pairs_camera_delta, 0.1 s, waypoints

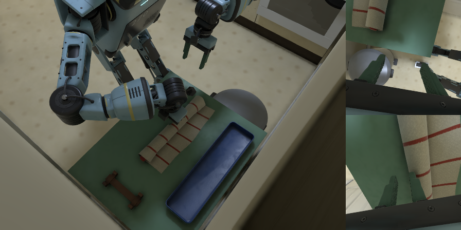R -21 14 1048, -12 40 91, 75 64 -18, 24. L 80 -211 1095, -19 67 72, -77 -56 31, 70. Base. Camera 975, 0 -49 -87

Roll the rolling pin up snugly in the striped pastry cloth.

R: position x=+62 y=+47 z=-19 rotation rx=-0.2 ry=+0.1 rz=-0.1 grip=+1 | L: position x=+0 y=+0 z=+0 rotation rx=-0.1 ry=-0.1 rz=+0.1 | base forward=+0 left=+0 turn_left=+0.0
